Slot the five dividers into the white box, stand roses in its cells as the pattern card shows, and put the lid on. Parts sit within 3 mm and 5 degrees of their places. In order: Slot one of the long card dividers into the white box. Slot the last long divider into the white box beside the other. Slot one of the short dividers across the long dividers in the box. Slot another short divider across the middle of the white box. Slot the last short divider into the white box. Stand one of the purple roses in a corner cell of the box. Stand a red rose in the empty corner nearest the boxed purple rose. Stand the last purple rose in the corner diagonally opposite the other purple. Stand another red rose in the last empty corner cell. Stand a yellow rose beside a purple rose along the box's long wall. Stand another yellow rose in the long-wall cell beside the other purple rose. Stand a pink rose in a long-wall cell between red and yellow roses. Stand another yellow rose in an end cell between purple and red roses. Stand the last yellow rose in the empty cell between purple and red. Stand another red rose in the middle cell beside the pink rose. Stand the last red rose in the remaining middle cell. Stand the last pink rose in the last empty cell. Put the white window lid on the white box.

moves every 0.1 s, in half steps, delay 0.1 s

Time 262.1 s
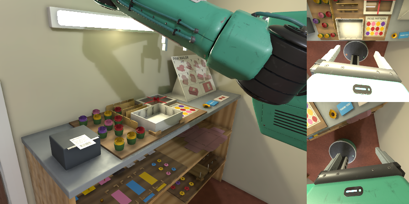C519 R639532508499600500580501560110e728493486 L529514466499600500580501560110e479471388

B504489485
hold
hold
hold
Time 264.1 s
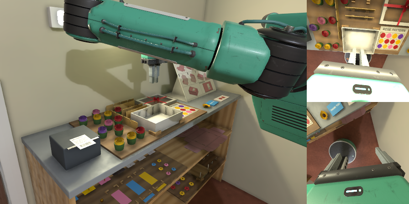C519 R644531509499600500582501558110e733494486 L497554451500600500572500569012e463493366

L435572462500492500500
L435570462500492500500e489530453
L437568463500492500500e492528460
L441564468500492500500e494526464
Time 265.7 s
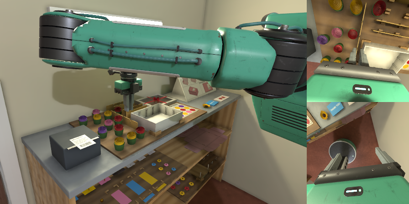C519 R644531509500600500582500558110e733494486 L477576441500600500566500575012e460504351

hold
L501498497
L501500497
L499506492
L495516487
L495522489
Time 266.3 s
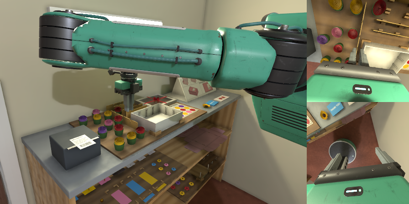C519 R644531509500600500582500558110e733494486 L477577440500600500566500575012e460505349

L499524492
L503524497
L504524500
L503520501
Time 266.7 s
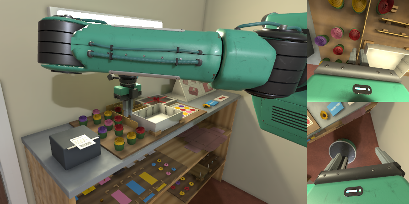C519 R644531509500600500582500558110e733494486 L477583439500600500566500575012e460507350

L502518499
L502516499
L502512499
L499506498
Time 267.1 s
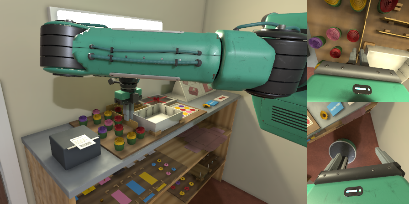C519 R644531509500600500582500558110e733494486 L477587439500600500566500575012e460509351

L499502498500500500488
L502500499
L504498500
hold
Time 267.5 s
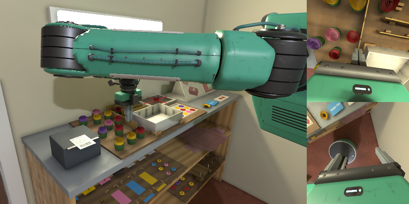C519 R644531509500600500582500558110e733494486 L477588439500600500566500575002e460509351

hold
hold
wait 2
L500482500
L502464499
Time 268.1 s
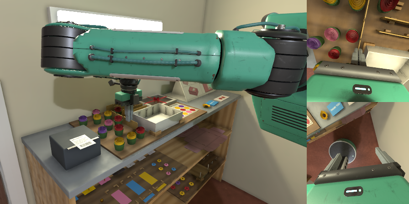C519 R644531509500600500582500558110e733494486 L478586439500600500566500575001e460508351

L507438501
L517422504502494499500e502470504
L530440509500470500500e502474516
L540470514499446498500e504486531
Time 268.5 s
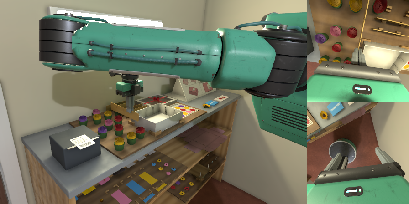C519 R644531509500600500582500558110e733493486 L481573441500600500558500581001e460503351

L551490518499438498500e504492537
L556496520500436500500
L560500521500436500500
L560500521500436500500
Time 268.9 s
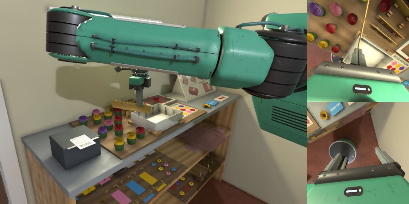C519 R644531509500600500582500558110e733494486 L492572445500600500519500598001e461502360

L558500521500436500500
L559500523499436498500
L561498523499434498500e512494551
L560498521500436500500e515490552
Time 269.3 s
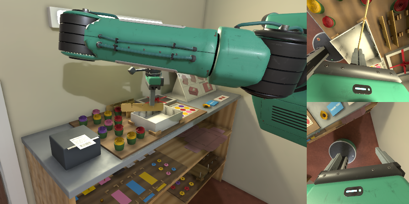C519 R644531509500600500582500558110e733494486 L505572451500600500471500596001e463501370

L558498520500438500500
L552500517500442500500
L538500513500456500500
L525498507500472500500
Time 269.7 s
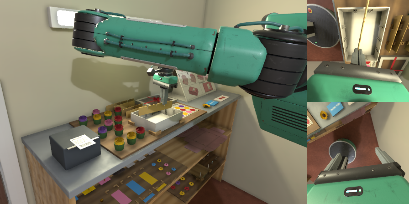C519 R644532509500600500582500558110e733494486 L517572455500600500432500573001e466500380

L512498502502486499500
hold
hold
L499498498500500500500
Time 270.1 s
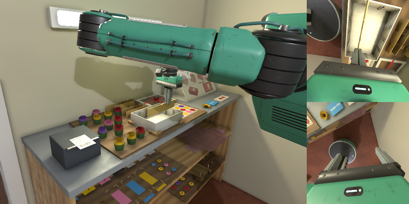C519 R644531509500600500582500558110e733494486 L519572456500600501425500566001e466501381

hold
hold
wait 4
L498500496
hold
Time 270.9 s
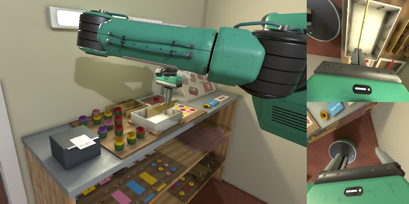C519 R644532509499600500582500558110e733494486 L519572456500600500425500566001e466501381

hold
hold
L499508498
L498518501
L498526501
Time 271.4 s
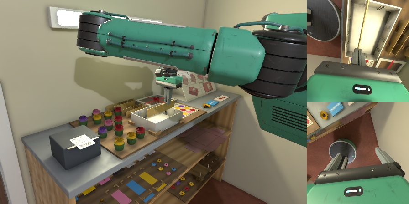C519 R644531509499600500582500558110e733494486 L519574456500600500425500566001e467502381

L499528498
L499534498
L498540496
L498540496
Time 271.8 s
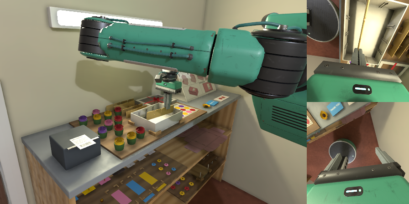C519 R644532509499600500582501558110e733494486 L519582457500600500425500566002e467506383

L498534496
L498526494e501508502
L498528494
hold
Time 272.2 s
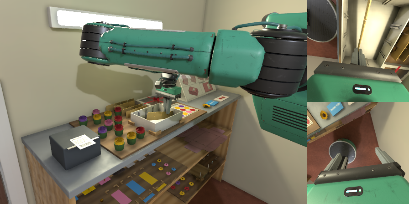C519 R644531509499600500582500558110e733493486 L519584457500600501425499567002e467506383

hold
hold
hold
L498520494
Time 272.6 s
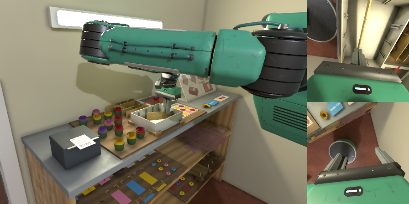C519 R644532509499600500582501558110e733493486 L519585457500600501425499567001e467507383

L498512494
L498506494
L498498494
L498496494497500503500
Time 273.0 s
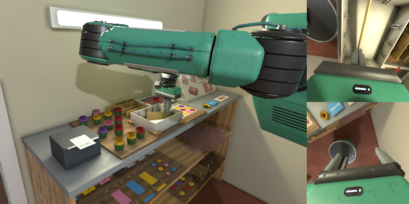C519 R644532509500600500582500558110e733493486 L519584457501600501425500566001e467507383

L498494494
hold
L498494496498498501500
hold
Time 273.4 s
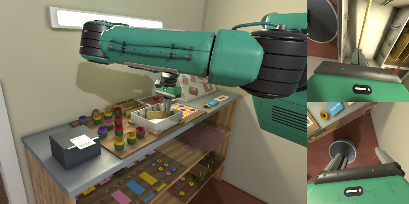C519 R644531509499600500582500558110e733494486 L519584457499600499425500566001e467506383

L499498498498500501500
hold
hold
hold
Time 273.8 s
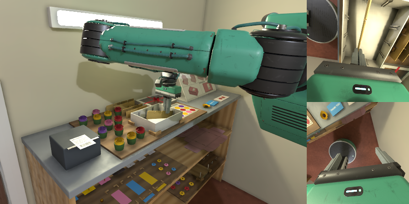C519 R644531509499600500582500558110e733494486 L519584457499600498425500566001e467506384

L501494497504500498500
L501488497507500495500
L501480497511500491500
L501474497516500487500
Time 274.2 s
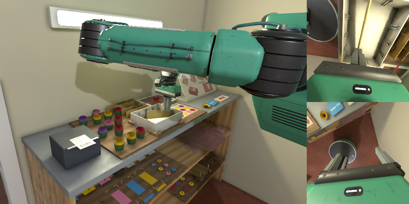C519 R644531509499600500582501558110e733494486 L519581457503600503425500566001e466506380

L499470498519500484500
L499472498517500484500
L501478497513500488500
L502486499508500493500
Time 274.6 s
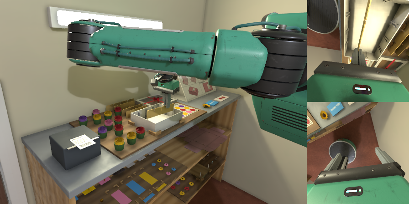C519 R644531509499600500582500558110e733494486 L519576457513598515425500566001e463507371

hold
L499498498
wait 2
L501502497
L501508497
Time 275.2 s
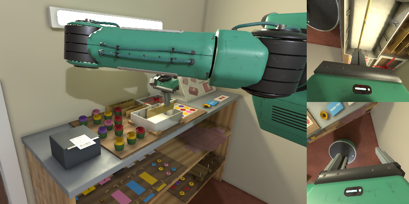C519 R644531509500600500582500558110e733494486 L519575457515597517425500566001e463507370

L501510497
L501510497
hold
hold
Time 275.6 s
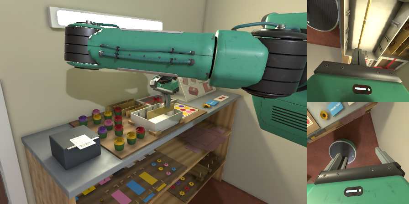C519 R644531509500600500582500558110e733494486 L519577457515598516425500566001e463508370

L499498498
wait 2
L499502498
L500506500
L502512499
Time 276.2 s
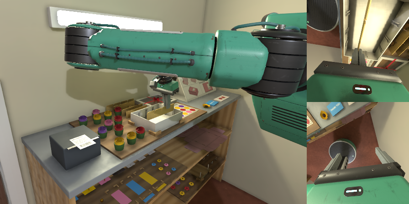C519 R644531509499600500582500558110e733494486 L519578457515598517425500566001e463508370

L501516497
L498522496
L499526498
L499528498
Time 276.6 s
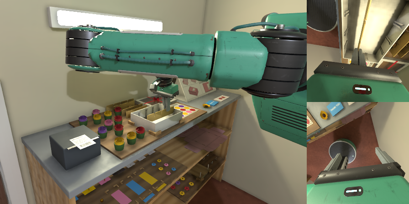C519 R644531509500600500582500558110e733494486 L519583457515598516425500566001e463511371

L499528498e502510506
L499522498e500506504
L500516496e502508506
L501510497e502510504
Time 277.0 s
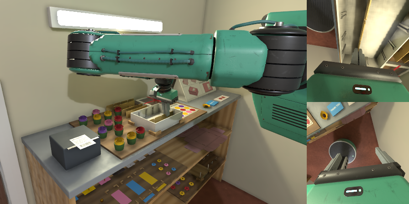C519 R644532509500600500582500558110e733494486 L519587457515597517425500566002e463513371

L501510497500500500500e502504506
hold
hold
L501510497499500498513
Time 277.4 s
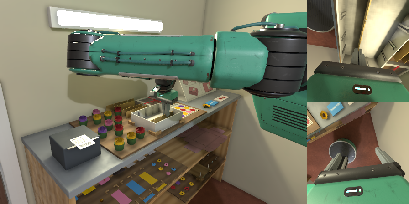C519 R644531509499600500582500558110e733493486 L519587457514597517425499566001e463512371

hold
hold
hold
L500492496
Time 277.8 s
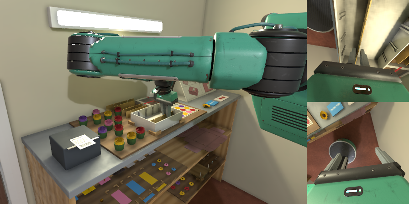C519 R644532509500600500582500558110e733493486 L519589457515597517425500566014e463513371

L498478496
L497462499
L491434504501500502500
L479418511500500504500
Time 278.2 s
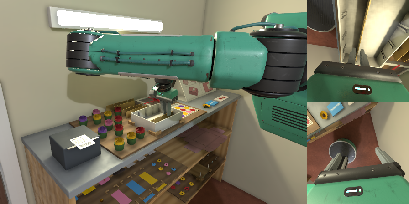C519 R644531509500600500582500558110e733493486 L518580457515597517425500566014e463509370

L449442529502500510500
L418480549502498516500e504482516
L402502557504498520500e508484525
L400508556504498520500
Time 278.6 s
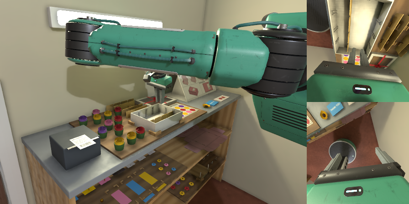C519 R644531509499600500582500558110e733493486 L506573465506598518425492565014e463504373

L402506555504498520500
L400506556504498520500
L400508556504498520500
L401508558505498522500
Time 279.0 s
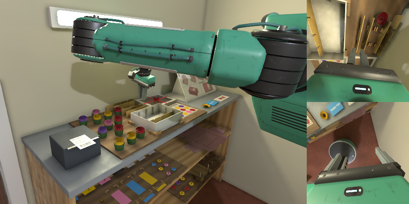C519 R644531509500600500582500558110e733494486 L481575480490597521426479564014e466505379

L404508556504498520500
L411508552503498518500
L431506537502498516500e516502534
L455502523503500512500
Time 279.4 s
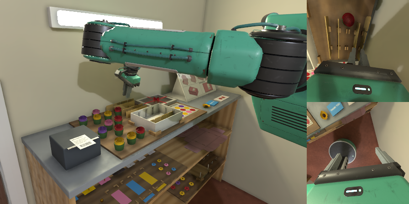C519 R644531509500600500582500558110e733494486 L463576490478595522428469562014e469506388

L479498511
hold
L499500498
hold
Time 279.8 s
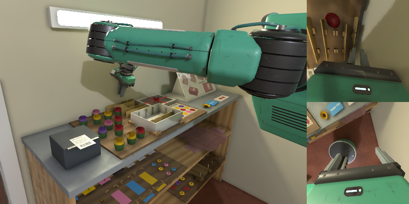C519 R644531509499600500582500558110e733494486 L459577493475594523430466562014e470506389

hold
hold
L500510496
L500524496
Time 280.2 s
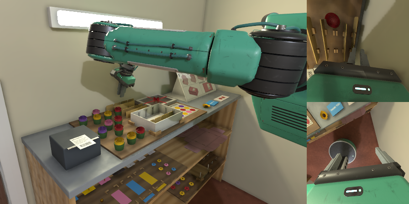C519 R644531509499600500582500558110e733494486 L459578493474594523430466562014e470506389

L500536496
L500542496
L500538496
L501528497
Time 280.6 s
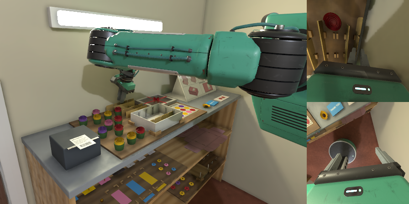C519 R644531509500600500582500558110e733494486 L459586492474594522430466562014e470511390

L501514497
hold
L499498498
L499498498500500500495
hold
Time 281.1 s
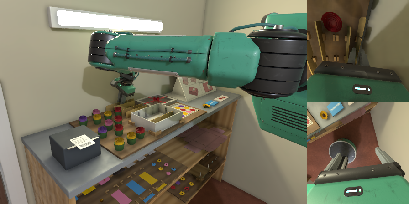C519 R644531509499600500582500558110e733494486 L459588492474594522430466562013e470512390

L501498497
L501498497500500500497
hold
hold
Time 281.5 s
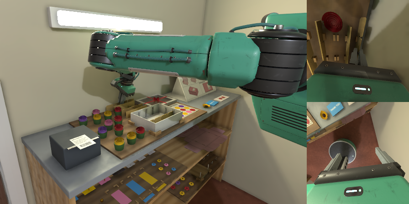C519 R644531509499600500582500558110e733494486 L459588492475594522430466562005e470512390

L497498499503500501497
hold
hold
L496498502501500502504
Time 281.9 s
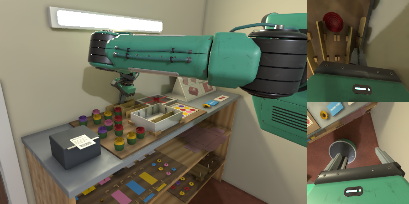C519 R644531509499600500582500558110e733494486 L460588492475594522430466563004e470512390

hold
hold
L496472502
L496428500
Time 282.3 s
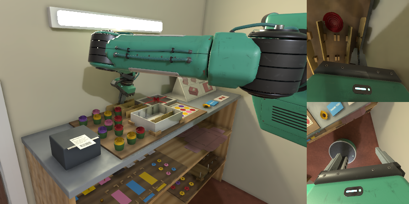C519 R644531509499600500582500558110e733494486 L460588492475594522430467563004e470511390

L496416500
L499454498502500499504
hold
hold
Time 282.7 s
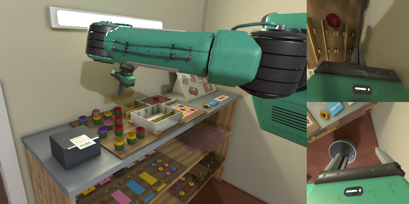C519 R644531509499600500582500558110e733494486 L459576492475594523430466562002e469506388

hold
hold
hold
hold
